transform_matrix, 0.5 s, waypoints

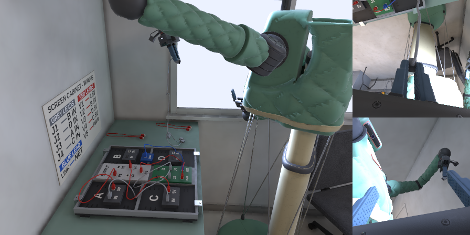R 244 -189 1178, 20 47 86, 98 -15 -14, 110. L 497 173 1413, -43 1 -90, -4 -100 0, 11. Base. Camera -108 1272 1664, 44 -80 -41, -88 -48 1
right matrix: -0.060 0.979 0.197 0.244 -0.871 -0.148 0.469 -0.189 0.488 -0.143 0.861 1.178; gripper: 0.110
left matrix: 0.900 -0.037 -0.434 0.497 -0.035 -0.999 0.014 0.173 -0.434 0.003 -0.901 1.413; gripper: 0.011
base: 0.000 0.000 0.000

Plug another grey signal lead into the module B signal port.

right matrix: -0.060 0.979 0.197 0.244 -0.871 -0.148 0.468 -0.189 0.487 -0.143 0.861 1.178
left matrix: 0.901 -0.037 -0.433 0.497 -0.035 -0.999 0.013 0.172 -0.433 0.003 -0.901 1.413; gripper: 0.000
